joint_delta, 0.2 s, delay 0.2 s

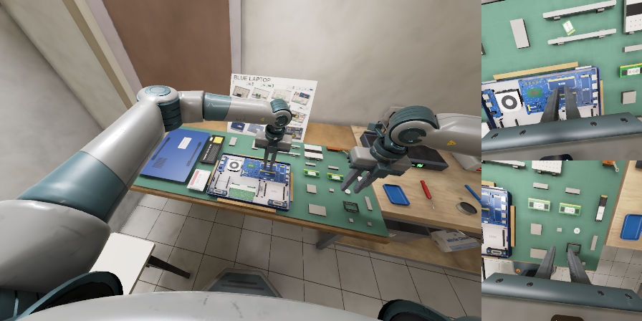R joints 105 68 -110 130 -90 82 -110, 449 -349 118, 0 0 -100, -15 -99 0, 31. L joints 87 5 -98 87 -93 82 -106, 581 -82 51, 0 0 -100, -15 -99 0, 14. Torso joints 725. Base. Camera 133 3 597, 65 5 -76, 8 -100 0

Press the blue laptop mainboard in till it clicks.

L492504494513491493511500 B500500500
